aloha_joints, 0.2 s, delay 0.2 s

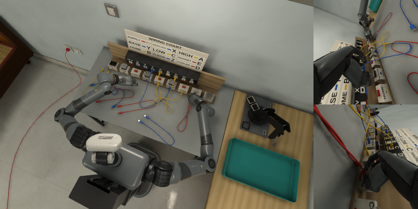R joints 30 55 -36 87 99 -33 -93, 682 -242 835, 66 6 -74, 9 98 16, 3, tips 17 31 108, 25 56 109, 6 45 63, -14 43 57. L joints 8 58 -6 133 68 -59 -40, 536 197 1006, 54 0 -84, -23 96 -15, 15, tips 18 -24 108, 26 -68 109, 6 -43 74, -13 -40 66. Torso joints 646. Base. Camera 94 -193 2108, 31 14 -94, 40 -91 0
[0.141, 1.008, -0.099, 2.327, 1.195, -1.032, -0.706, 0.16, 0.018, -0.024, 0.108, 0.026, -0.068, 0.109, 0.006, -0.043, 0.074, -0.013, -0.040, 0.066, 0.523, 0.956, -0.633, 1.511, 1.734, -0.573, -1.616, 0.03, 0.017, 0.031, 0.108, 0.025, 0.056, 0.109, 0.006, 0.045, 0.063, -0.014, 0.043, 0.057, 0.646, 0.000, 0.000, 0.000]

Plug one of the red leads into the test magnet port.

[0.143, 1.007, -0.100, 2.324, 1.196, -1.032, -0.707, 0.16, 0.017, -0.024, 0.108, 0.026, -0.068, 0.109, 0.006, -0.043, 0.074, -0.013, -0.040, 0.066, 0.541, 1.045, -0.610, 1.623, 1.758, -0.680, -1.525, 0.20, 0.017, 0.021, 0.109, 0.026, 0.070, 0.109, 0.006, 0.045, 0.069, -0.014, 0.041, 0.062, 0.646, 0.000, 0.000, 0.000]
